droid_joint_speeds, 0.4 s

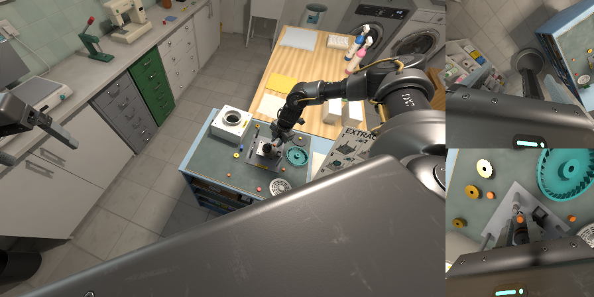R joints 80 55 -118 94 -54 -8 28, 454 -437 65, 0 0 -100, -98 -18 0, 28. L joints -47 137 72 128 -81 32 172, 411 280 453, 0 0 -100, 0 -100 0, 110. Torso joints 941. Base. Head -20 58. Camera 115 -24 742, 50 -18 -85, -34 -94 0

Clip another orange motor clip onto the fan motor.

[0.47, 0.10, -0.06, 0.20, -0.33, 0.18, -0.36, 0.75, 0.00, 0.00, 0.00, -0.01, 0.00, 0.00, 0.00, 0.00, -0.002, 0.000, 0.000, 0.000, 0.00, 0.00]
